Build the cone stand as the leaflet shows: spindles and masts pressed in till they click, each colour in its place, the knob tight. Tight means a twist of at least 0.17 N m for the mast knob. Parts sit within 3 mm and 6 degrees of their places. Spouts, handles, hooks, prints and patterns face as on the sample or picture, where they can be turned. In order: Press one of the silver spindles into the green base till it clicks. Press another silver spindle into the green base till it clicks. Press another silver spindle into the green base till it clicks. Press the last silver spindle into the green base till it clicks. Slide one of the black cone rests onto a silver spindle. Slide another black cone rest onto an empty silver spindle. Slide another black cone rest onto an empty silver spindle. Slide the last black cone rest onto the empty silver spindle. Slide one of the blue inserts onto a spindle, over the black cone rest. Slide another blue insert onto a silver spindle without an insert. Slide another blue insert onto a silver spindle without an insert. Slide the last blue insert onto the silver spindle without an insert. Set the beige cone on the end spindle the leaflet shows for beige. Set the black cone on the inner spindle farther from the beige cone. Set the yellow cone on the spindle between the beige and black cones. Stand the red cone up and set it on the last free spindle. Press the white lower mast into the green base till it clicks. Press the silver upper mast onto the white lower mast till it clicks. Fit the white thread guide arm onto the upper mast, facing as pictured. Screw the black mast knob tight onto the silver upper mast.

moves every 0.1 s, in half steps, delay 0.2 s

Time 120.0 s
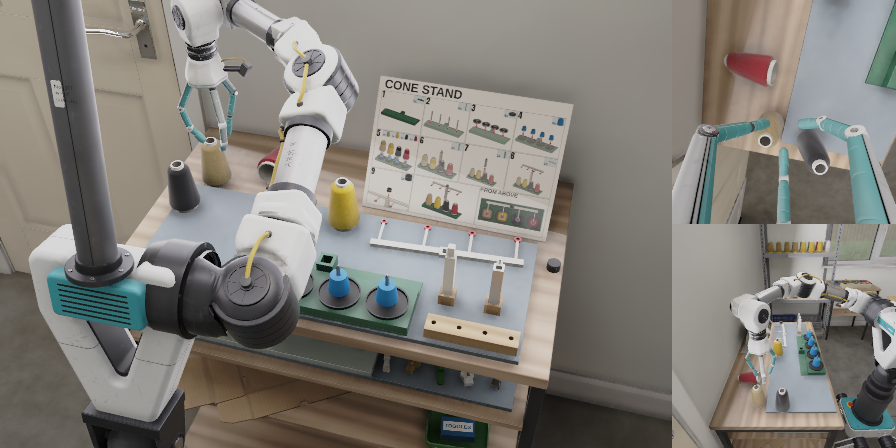C542 R428740584500600500443500418049t500469700i526515699m473515699e487666516

R483498520t500489500i510506500m490506500
R473498535t500488500i511506500m490506500
R466500545t500493500
R466508542
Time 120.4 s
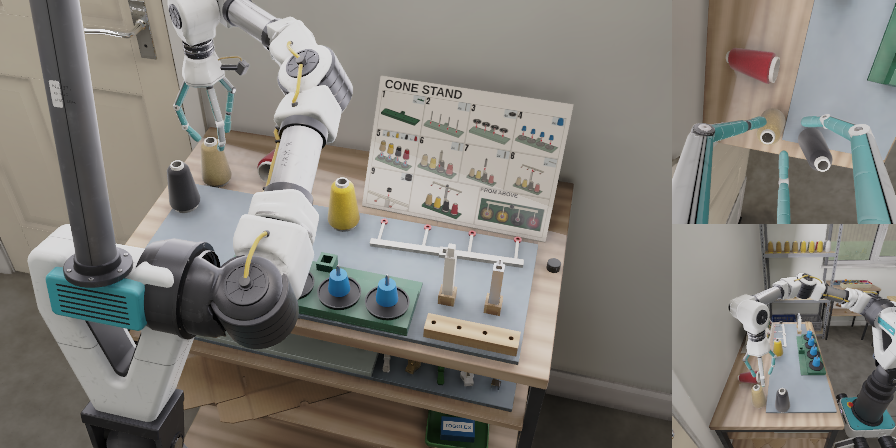C542 R426740586500600500443500418069t500459700i535520699m465520699e483667517

R475514531501500499500
R486512517
hold
hold
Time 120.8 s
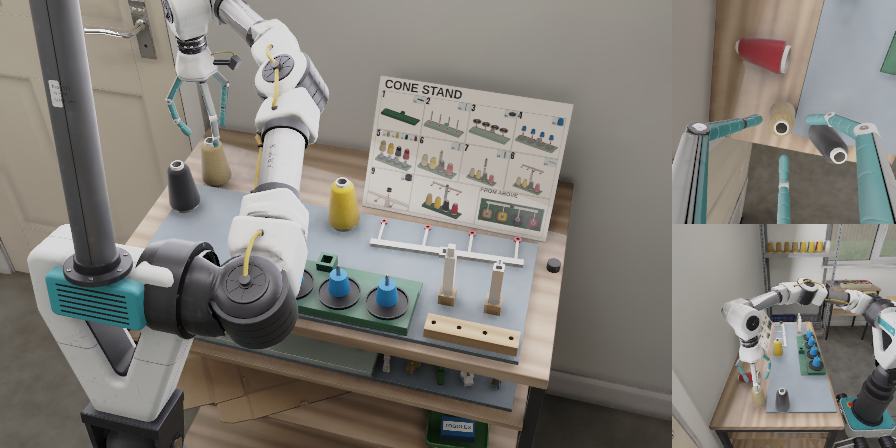C542 R422742592500600500443500418074t500456700i538522699m462521699e475670519

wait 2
R499510499t500505500i496498500m504498500
R500524497
R500546497t500505500i496498500m504498500
R500560497t500505500i496498500m504498500
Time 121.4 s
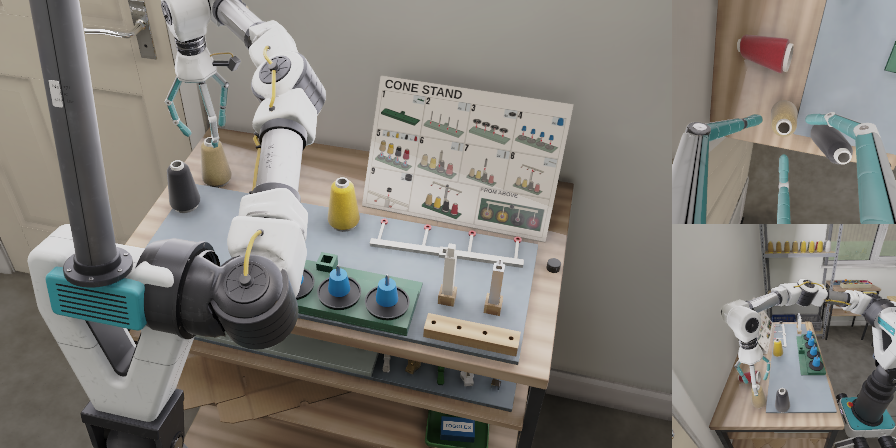C542 R422743593500600500443500418070t500459700i536521699m464520699e474671520

R499560499t500505500i496498500m504498500
R497548497t500505500i496498500m504498500
R497528497t500505500i496498500m504498500
Rt500505500i496498500m504498500
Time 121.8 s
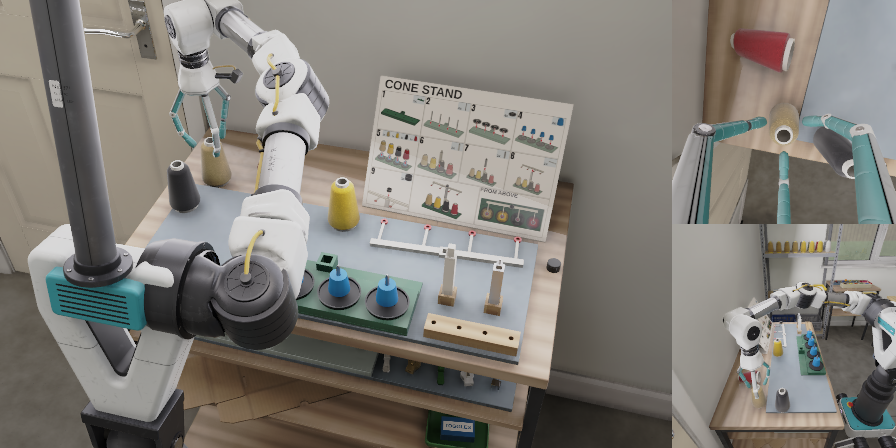C542 R422752593500600500443500418059t500465700i532518699m469518699e476675521

Rt500505500i496497500m504498500
Rt500505500i496497500m504498500
Rt500499500i496497500m504498500
Rt500499500i501500500m504498500
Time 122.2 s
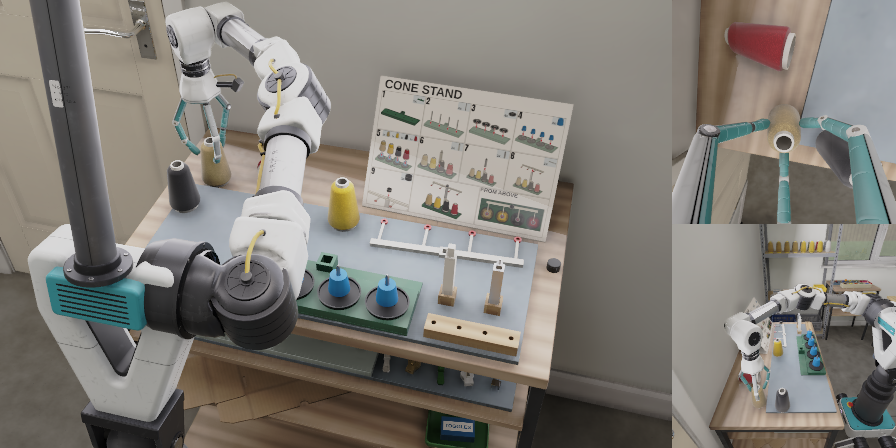C542 R422754593500600500443500418048t500471700i527516699m474516699e476676521

Rt500504499i497498499m502498499
R499496499t500509498i491496498m508496498
R500484494t500513497i485492496m513493496
R503466486i485491496m514492496
R509446460m515491496
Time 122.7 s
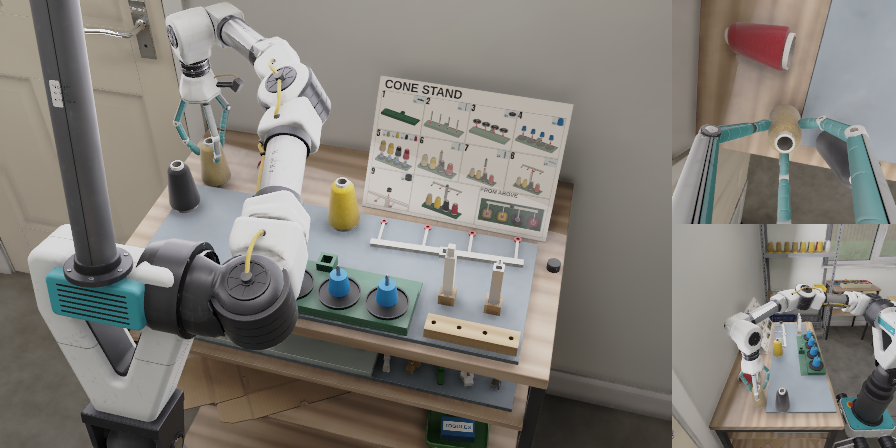C542 R422754593500600500443500418044t500474699i526515699m475515699e476676521

R517434432
R528432404m514492496
R534438384
R537446373
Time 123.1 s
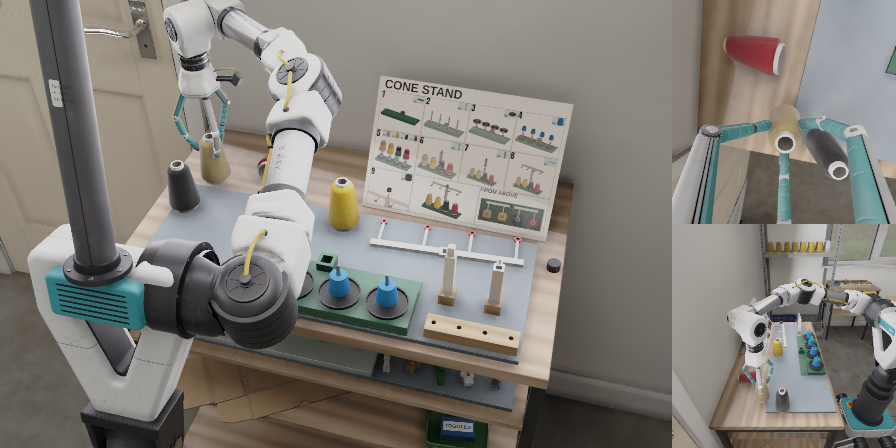C542 R425745584500600501443501418043t500474699i526515699m476514699e485668517

R537452367
R537454367e591452443
R538456366
R538456366
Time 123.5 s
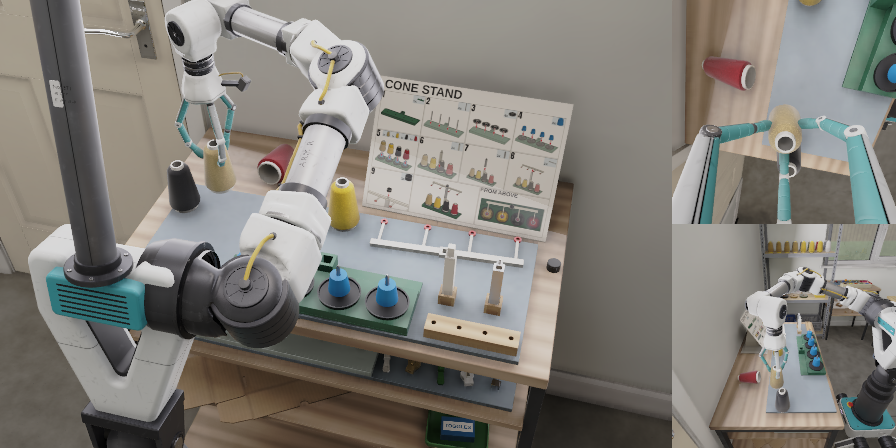C542 R431737564500600501443501418043t500474699i526515699m476514699e501660509

R537456364
R538456366
R537456367
R537456367
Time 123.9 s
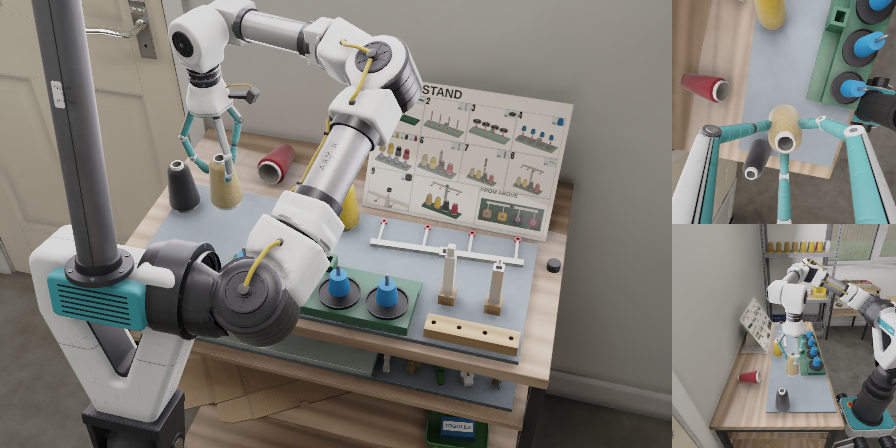C542 R437730543500600501443501418043t500474699i526515699m476514699e515653498

R537458367i485492496m514493496e567476425
R535464371
R534474378
R526492404
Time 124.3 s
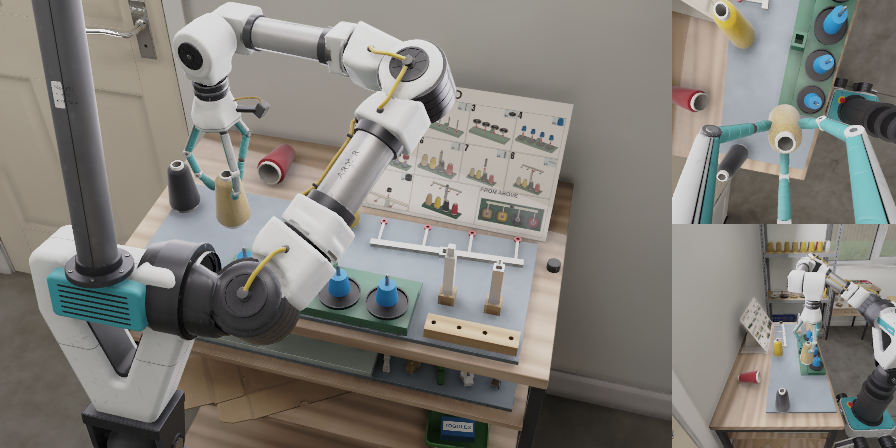C542 R444724522500600501443501418043t500474699i526515699m476515699e525649486

R518506434
R509510463
hold
hold
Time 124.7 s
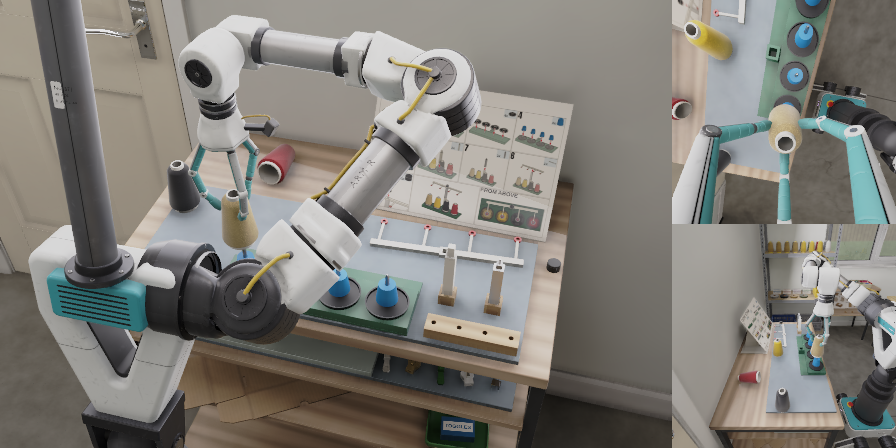C542 R448724509500600501443501418043t500474699i526515699m476515699e531649479

hold
Ri484493496m515493496
hold
R497504500
R499518501
R500538500m514494496
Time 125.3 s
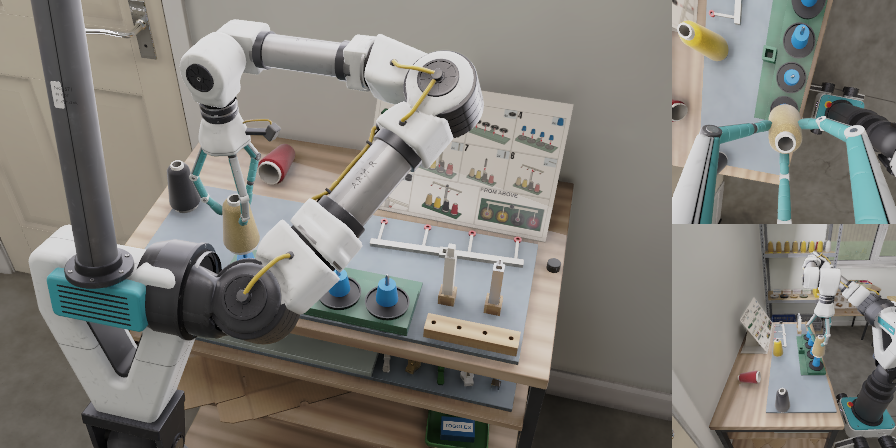C542 R448724508500600500443500418043t500474699i525515699m476515699e531649479

R500562500
R499578499
R497586497e506536520
R497576497e506532517
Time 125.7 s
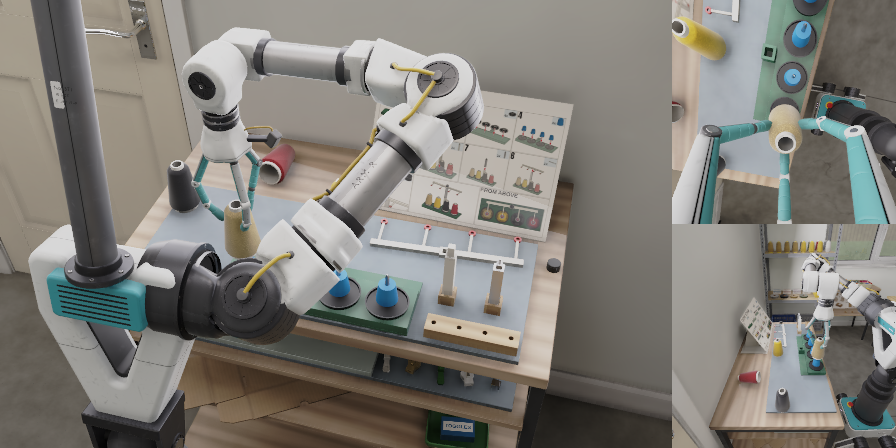C542 R448731509500600500443500418043t500474699i525516699m476515699e532652482

R497560497e506524511
R499538499
R499520499
hold
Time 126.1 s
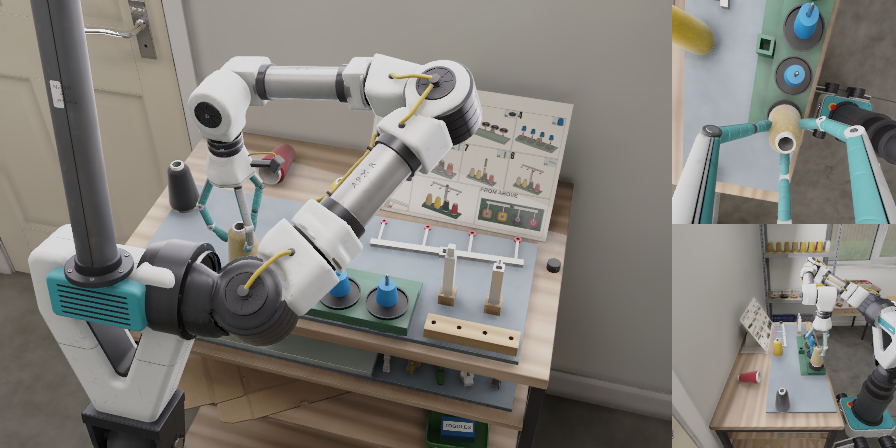C542 R448743508500600500443500418043t500474699i525516699m476515699e532656484

hold
hold
hold
hold
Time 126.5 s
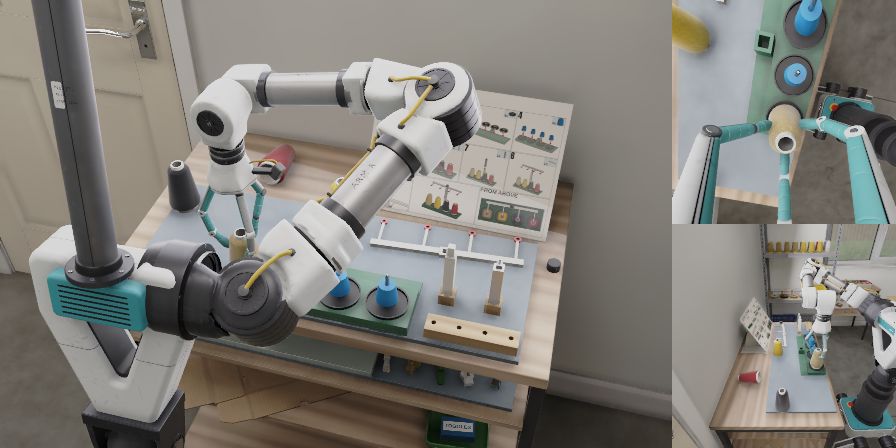C542 R448745509500600500443500418043t500474699i525516699m476515699e532657485

R496500499t500505499i492496498m508497498
Rt500499500i500500501m500500501
R497498500i501500500m499500500
R499492499t500498500i501501500m499501500
R499478499t500498500i501501500m498501500
R497460500t500497500i502502500m498502500
R490430507t500491500i507504500m493504500
R483412520t500486500i511506500m489506500
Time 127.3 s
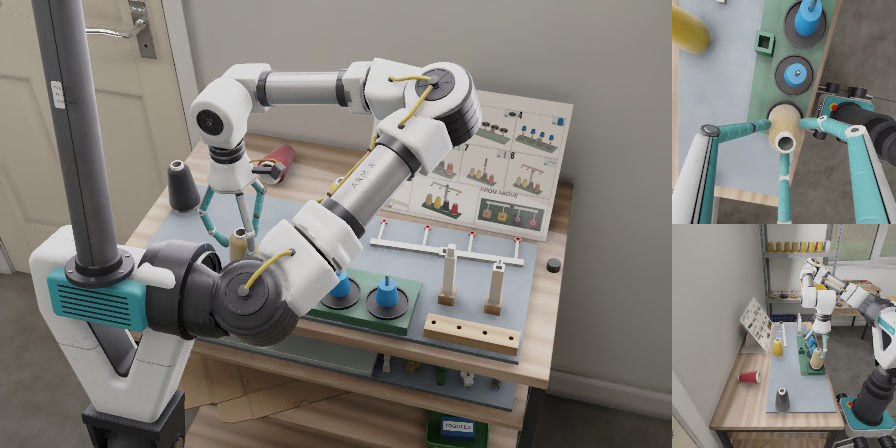C542 R448743509500600500443500418049t500471699i527517700m474516699e532656484

R462418549i508504500
R443440579m494502500
R425470603e422486566
R419492614e415496573
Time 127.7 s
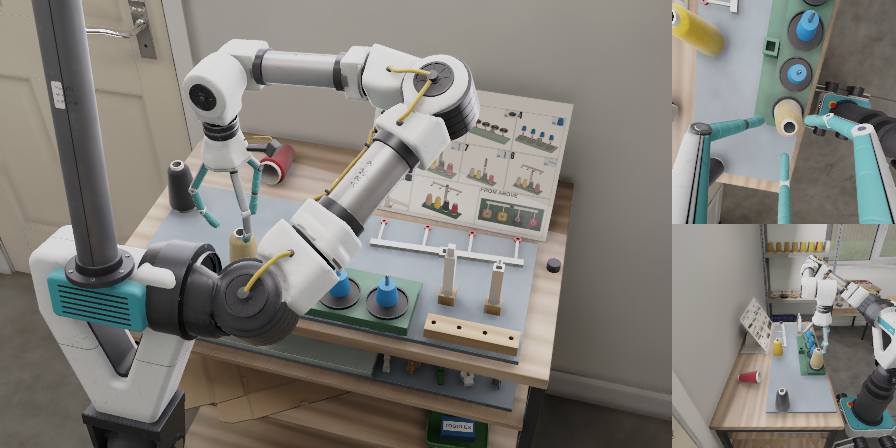C542 R445731513500600500443500418073t500457699i537522700m463522699e527651486

R416506617e411506575
R416512617e408512572
R418516619
R418516619
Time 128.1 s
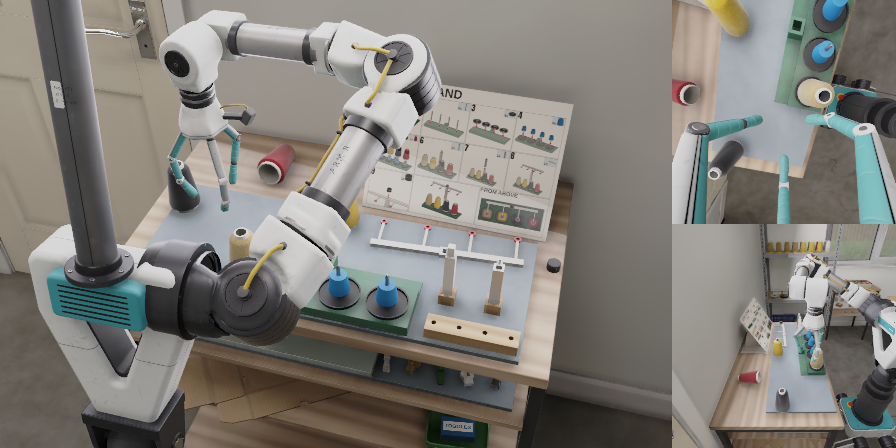C542 R433729531501600499443500418074t500457699i537522700m462522699e512651498

R419516617
R418518616
R422522612
R426526602
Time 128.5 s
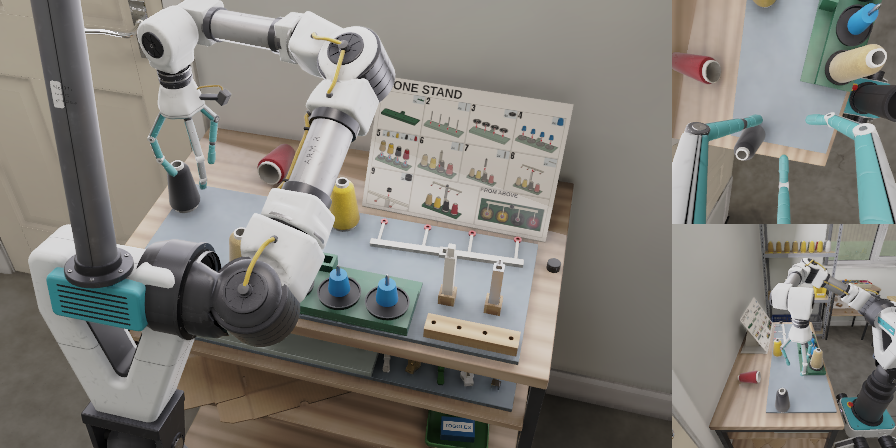C542 R420732551501600499443499418074t500457699i537522700m462522699e495655509

R445530578
R462530552
R479522527
hold
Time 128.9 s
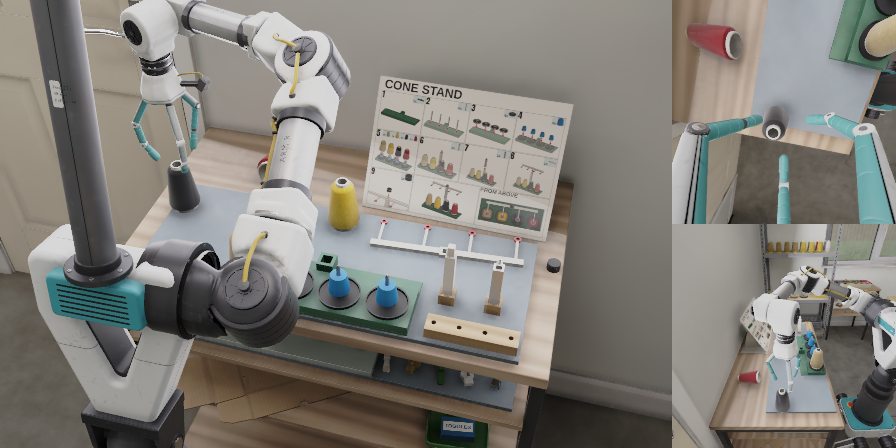C542 R409737566501600499443499418074t500457699i537522700m462522699e481661515

hold
hold
R499498499
hold
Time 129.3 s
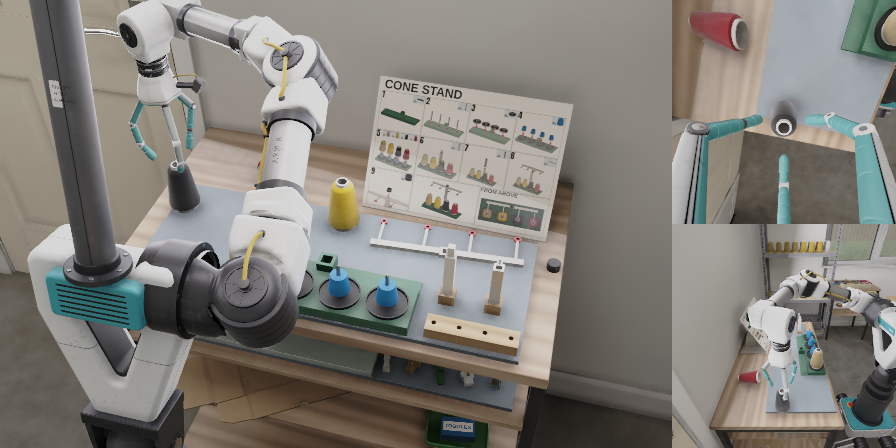C542 R408739569500600500443500418074t500457699i537522700m462522699e480662516

hold
R499510499t500502500i498498500m502499500
R499524499t500505500i496497500m504498500
R500546497i496497500m504498500
R499558499t500505500i496497500m504498500
R499558499t500504500i495497500m504498500
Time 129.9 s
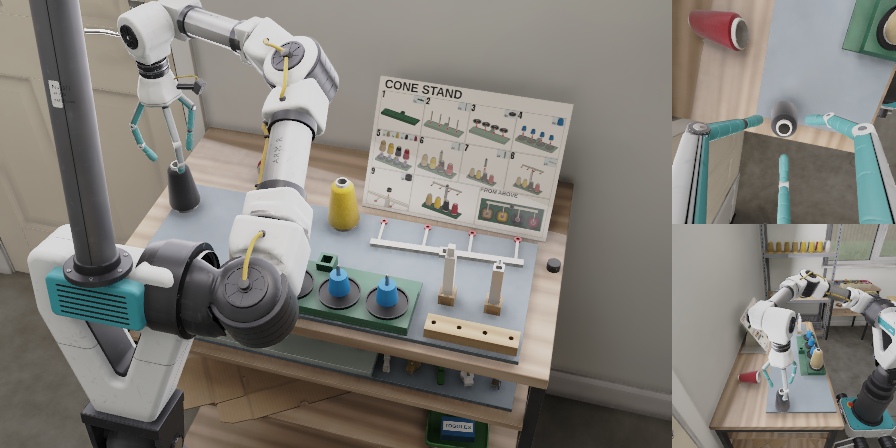C542 R408741569500600500443500418068t500460699i535520700m465520699e480663516

R499548499t500504500m504497500
R497530497t500504500i495498500m504497500
Rt500504500i495497500m504497500
Rt500504500i495497500m505498500
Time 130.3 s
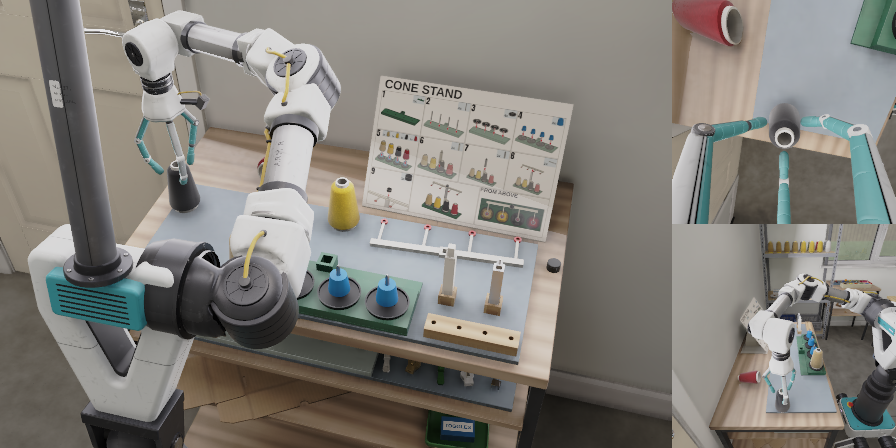C542 R408750569500600500443500418057t500465699i530517700m469518700e481667518

Rt500504500i495497500m505498500
R499498499t500504500i499500500m505498500
Rt500499500m504497500
Rt500501500i497498499m502498499
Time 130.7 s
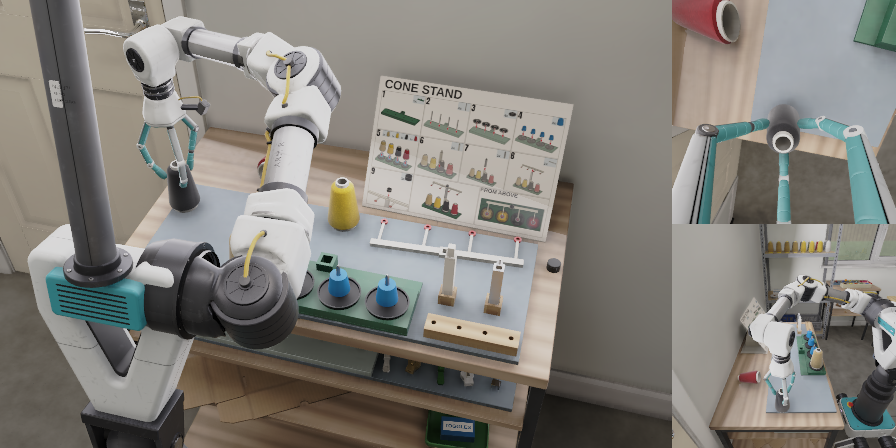C542 R408751569500600500443500418047t500470699i525515700m475515700e481667518

R500496497t500506499i490494497m507496498
R503484494t500511497i486492496m512493496
R511470486t500512497i485491496m515492496
R531454469
R555446448t500510498
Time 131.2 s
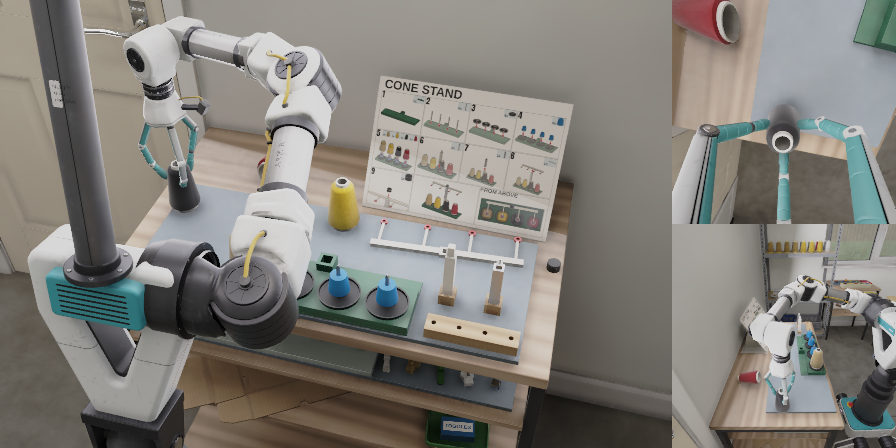C542 R408751568500600500443500418044t500471699i524515699m476514699e482666517

R578446428
R592450417i485491496e608460449
R598456408e615464439
R599462407e612468434
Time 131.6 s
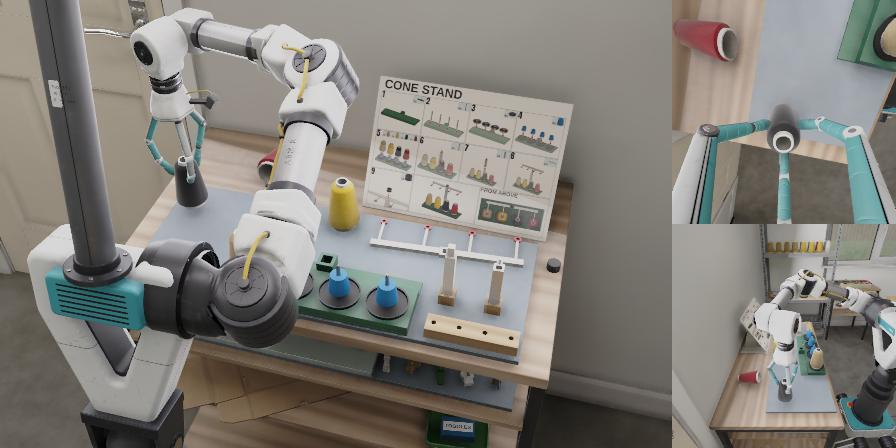C542 R418743561500600501443501418043t500471699i524514699m477514699e495660511

R600464405497500500500
R602466407
R602464407
R600464405
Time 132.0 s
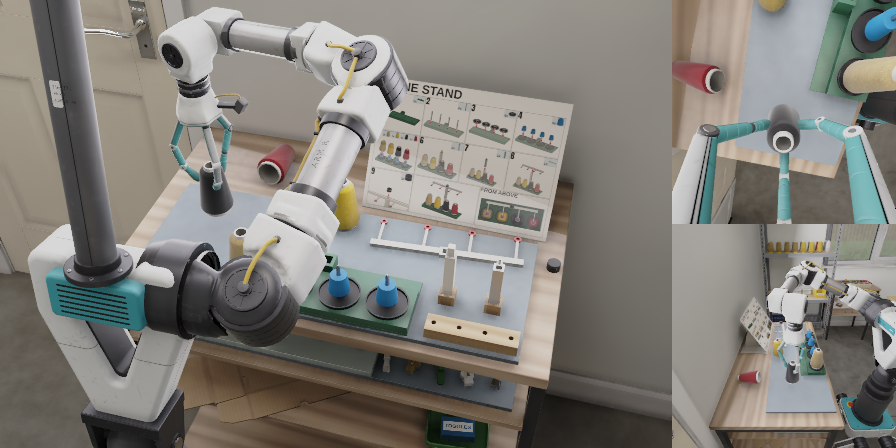C542 R434737546500600501443501418043t500471699i524514699m477514699e513655500

R600464405
R600464405
R602464407e592508394
R600464408e589510386
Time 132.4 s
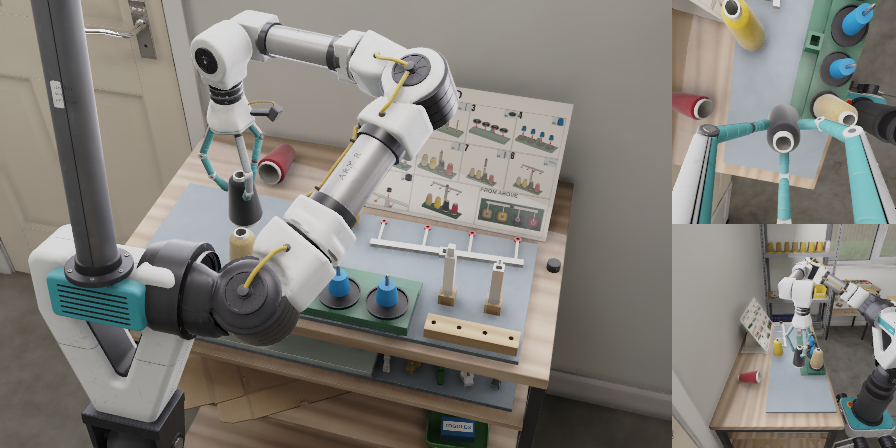C542 R451731531500600500443500418043t500471699i524514699m477514699e530654485

R599464407
R599464407
R600466405
R600468405
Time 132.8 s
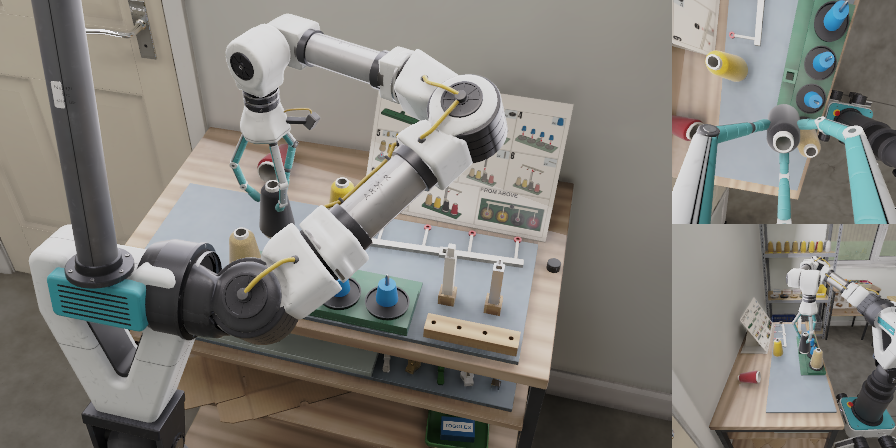C542 R467726516500600500443500418043t500471699i524514699m477514699e544656466

R596476410e562552370
R589488417e550552377
R567504436e538552405
R544516456e526544435
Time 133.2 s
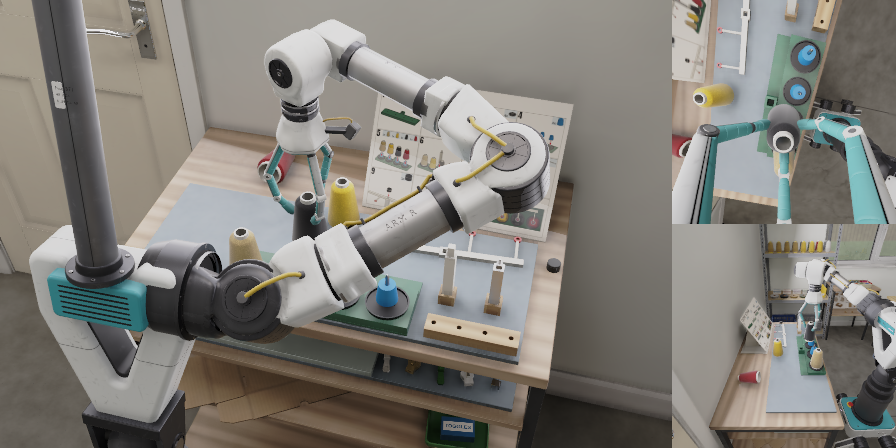C542 R484721502499600501443500418043t500471699i524514699m477514699e554664446

R520518477
R507510490
Rm513491496
hold
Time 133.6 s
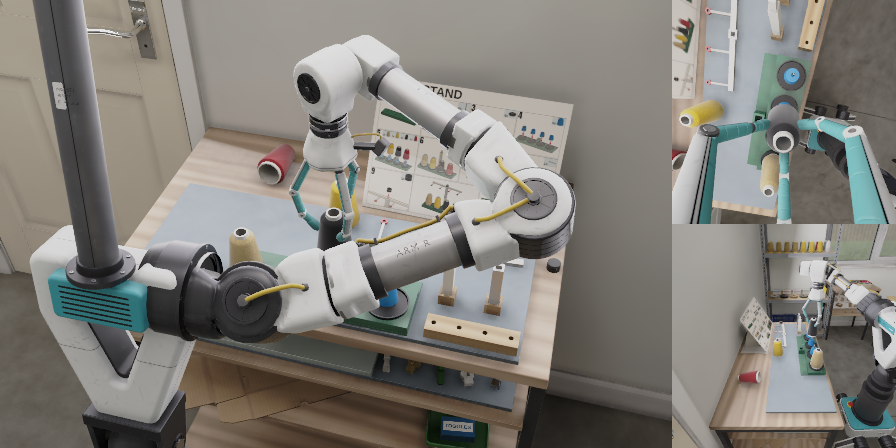C542 R492724495500600500443500418043t500471699i524514699m477514699e557669438

hold
R497498500
hold
hold
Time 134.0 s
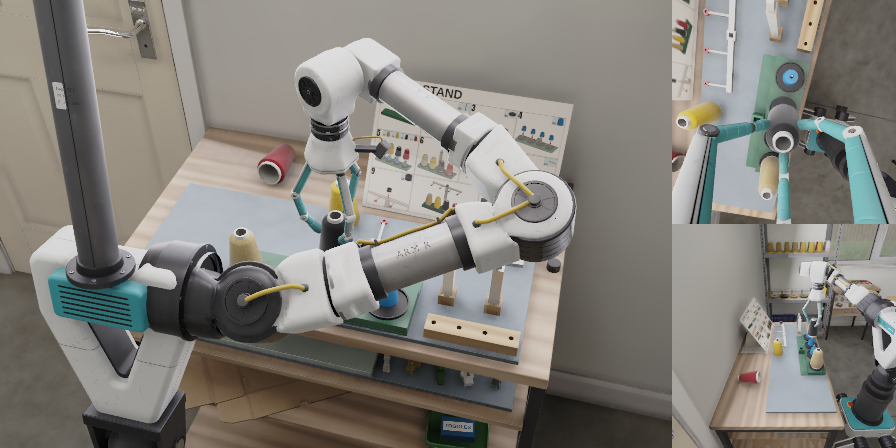C542 R492724495500600500443500418043t500471699i524514699m476513699e557669438

R497498500
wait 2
R499510499
R500526500
R499552499
R499572499
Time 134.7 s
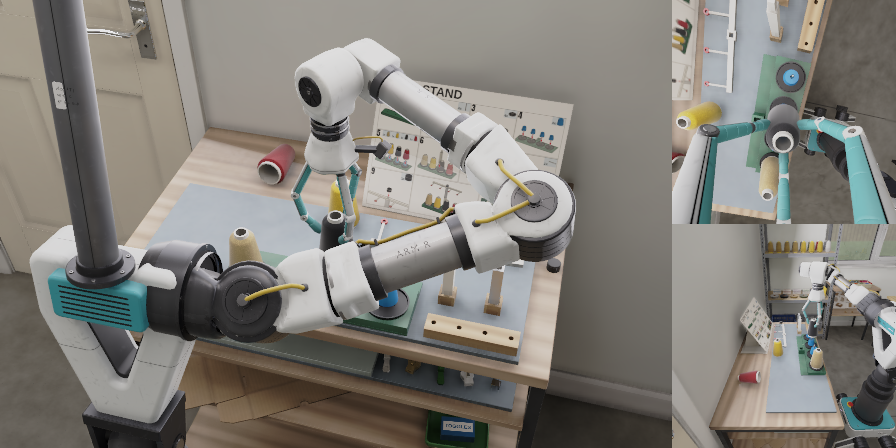C542 R492726495500600500443500418043t500471699i524514699m476513699e557670438

R499582499
R499582499
R499566499
R497548497m514493496e506518489
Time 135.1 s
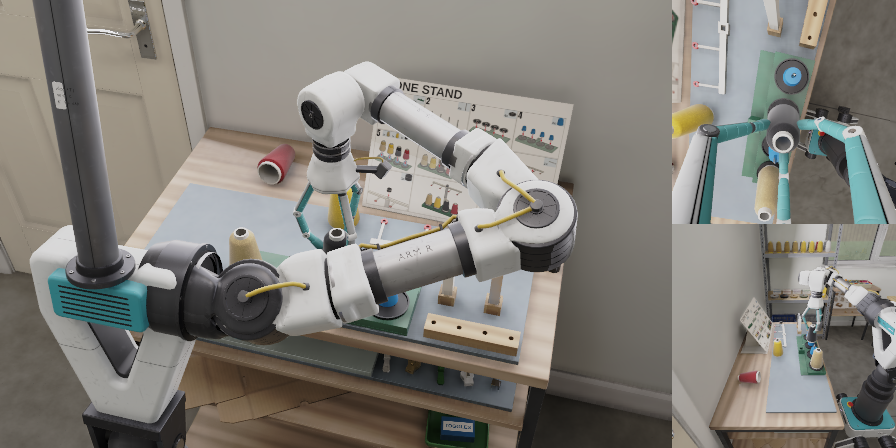C542 R492738495500600499443500418043t500471699i524514699m476513699e559674438

R496528499
hold
hold
hold
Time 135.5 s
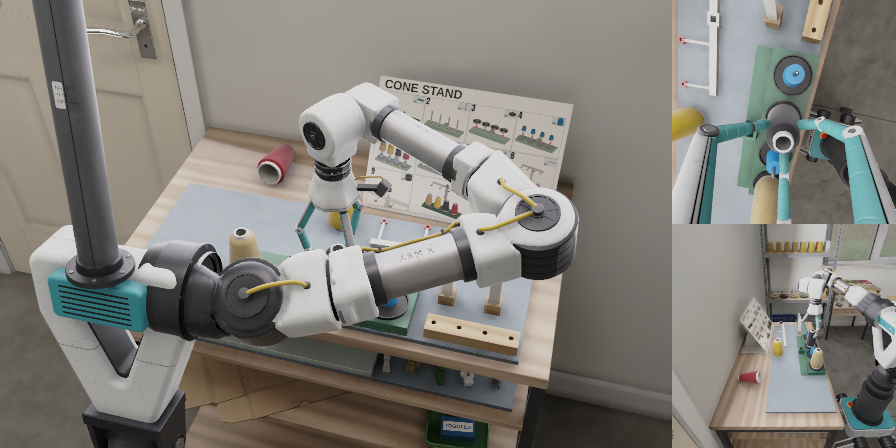C542 R492745495500600500443500418043t500471699i524515699m476514699e559676438

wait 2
R499498499t500505499i493496498m507496498
Rt500500499i500500501m500500501
R499496499t500499500i501500500m499500500
R499492499t500498500i501501500m499501500
R496480499t500498500i502501499m498501499
R497464500t500497500
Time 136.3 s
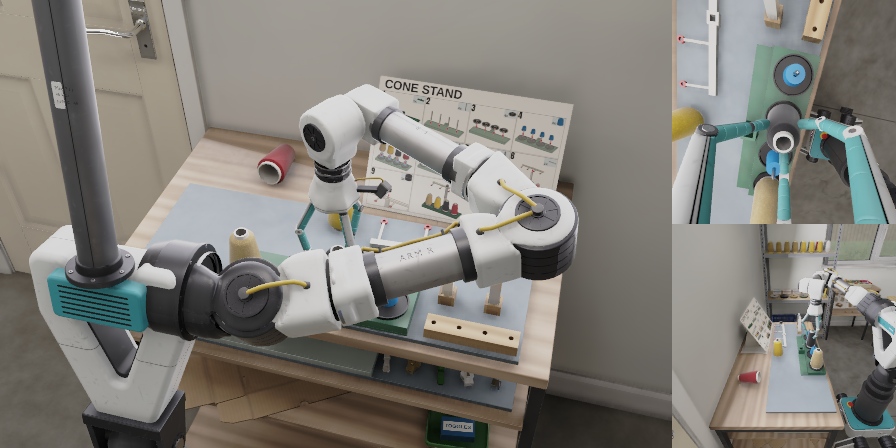C542 R492745495500600500443500418047t500469699i525515700m475515700e559676437

R496438510t500492500i508504500m492505500
R499420524t500488500i511506500m489506500
R499424558500496500500t500491500e486460534
R500444591500492500500t500496501m494503500
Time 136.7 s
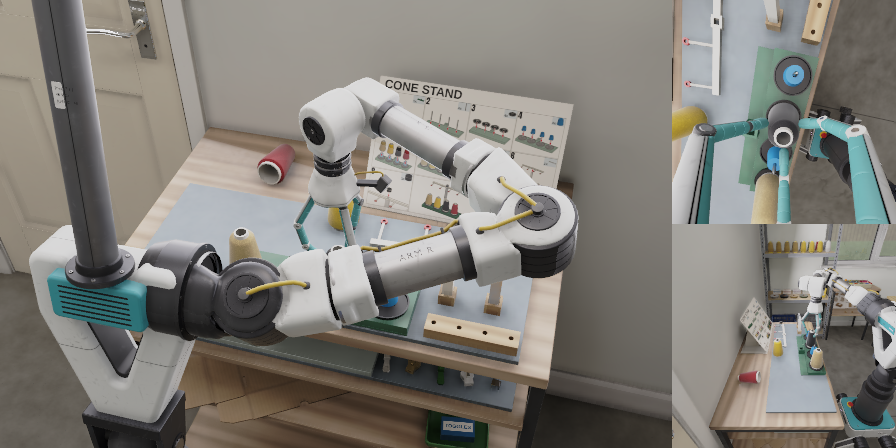C542 R492739496500600500443500418059t500463699i530518699m470518699e558674439

R501470617500488500500
R501492629500488500500
R503504630501488499500
R501510632501488499500
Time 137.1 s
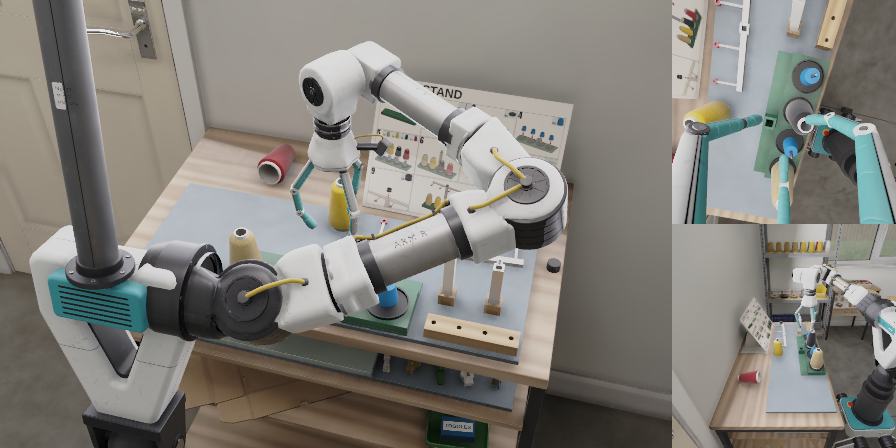C542 R492730510500600499446499416074t500457700i537522699m462522699e554667450

R503514633503486500500e465494586
R501518632503486500500e463498585
R503522624503488500500e463502579
R503526610501490499500e462506572
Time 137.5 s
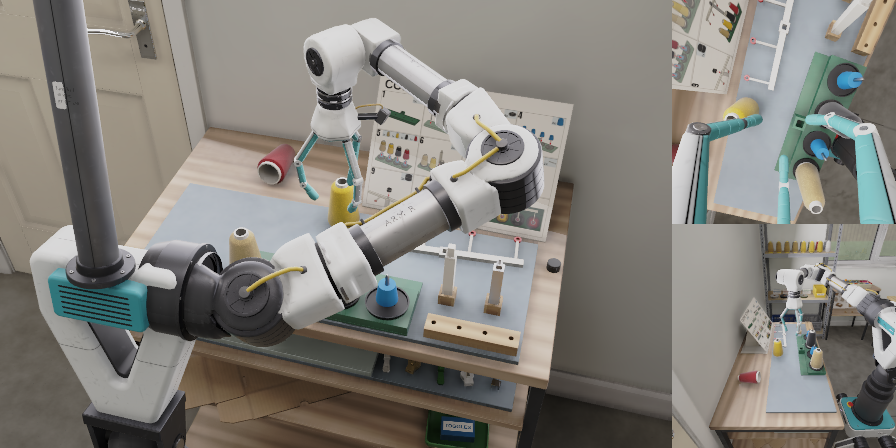C542 R493732531499600499452499412074t500457700i537522699m462522699e548666465

R501530583
R500528554503496500500
R499518527
hold
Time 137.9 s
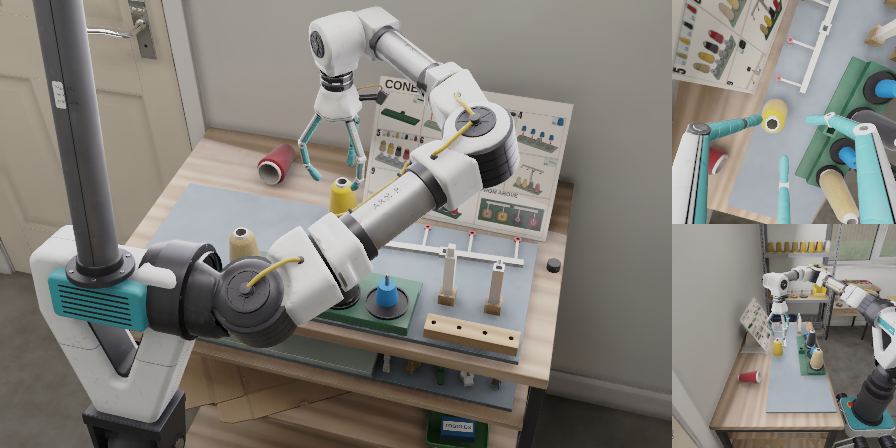C542 R494737548500600499457499410074t500457700i537522699m462522699e543666475

R497502503501500499500
R497500500
hold
hold
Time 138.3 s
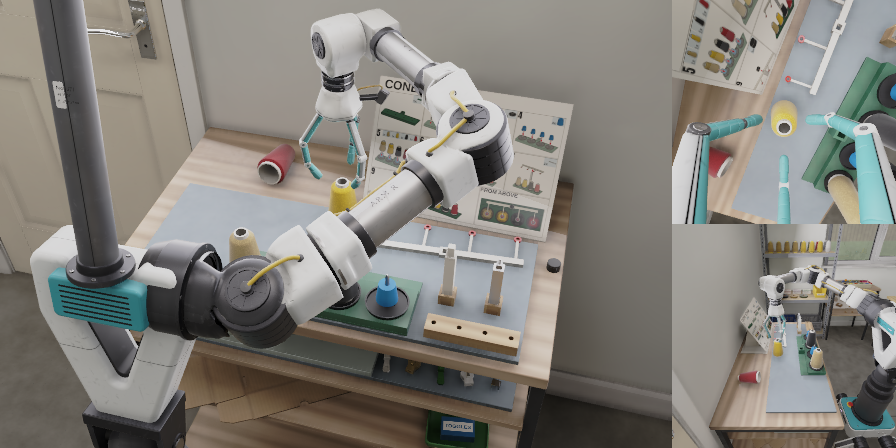C542 R494739551499600500458500409074t500457700i537522699m462522699e543667476

hold
hold
R499496496
hold
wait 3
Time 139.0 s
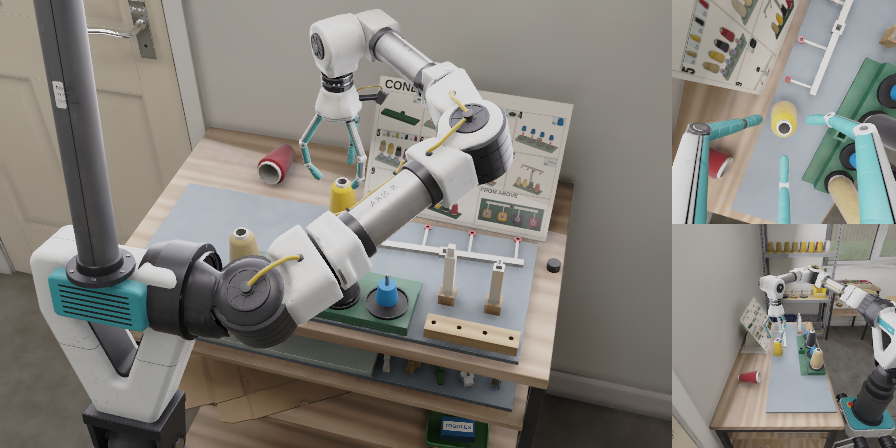C542 R494739551500600500458500409074t500457700i537522699m462522699e543667476

R497510500t500505499i496497500m504498500
R497524500
R496546499t500505500i496497500m504498500
R497560497t500504500i496498500m504498500
R497558497t500504500i496498500m504498500
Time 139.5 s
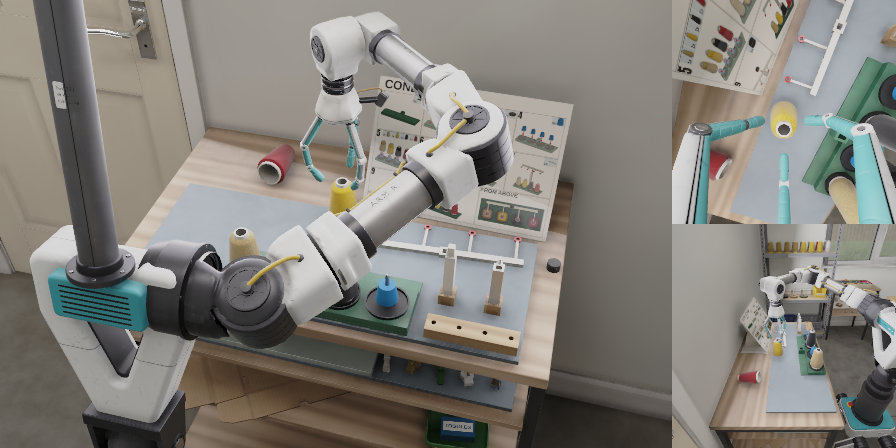C542 R494742551500600500458500409065t500462699i534519699m466520699e543668476

R499548499t500505500i496498500m504498500
R497528500t500504500i496498500m504498500
Rt500504500i496498500m504497500
R497504497t500504500i496498500m504497500
